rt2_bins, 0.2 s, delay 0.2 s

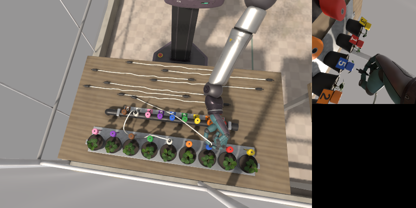R 782 165 148, 86 -44 -27, 48 88 7, 1, tips 19 36 105, 19 57 107, 7 46 62, -10 43 55, -22 42 50. Base. Camera 867 10 909, -30 -11 -95, -14 99 -7

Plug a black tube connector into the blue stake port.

0 128 128 128 128 128 128 254 128 128 128 128 128 128 128 128 128 128 128 128 128 128 128 128 128 128
